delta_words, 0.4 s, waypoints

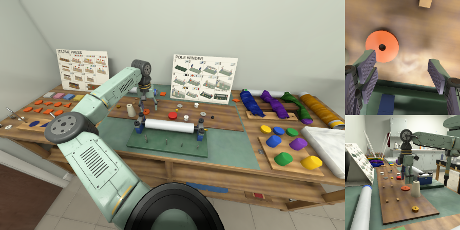R -143 470 531, 0 100 0, 100 0 2, 70. Base. Head 2 45. Camera 531, 0 71 71, 100 0 0

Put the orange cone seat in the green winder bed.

R left 33 down 9 away 15 ccw 6 B500500500
